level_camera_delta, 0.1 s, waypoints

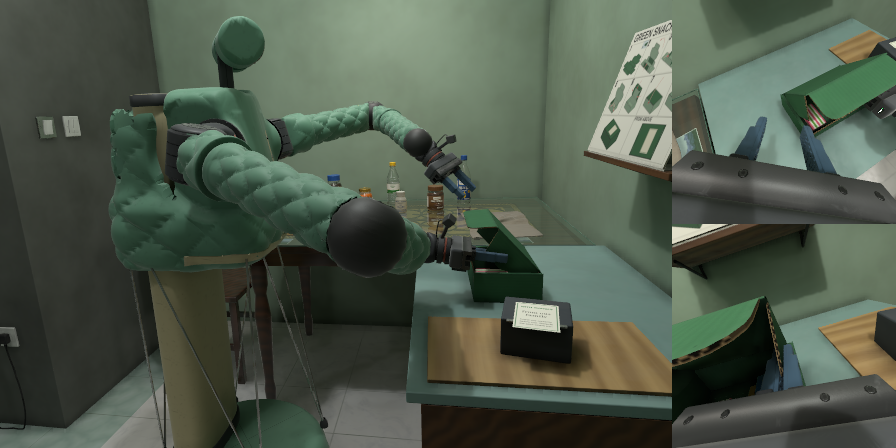R 377 352 1064, 96 12 -24, -25 5 -97, 2. L 369 236 1352, 59 67 -44, -74 24 -63, 47. Base. Camera 463, -1 23 97, 100 6 0

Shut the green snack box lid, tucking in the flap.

R500500501500500501498 L508492492506507506500 B500500500
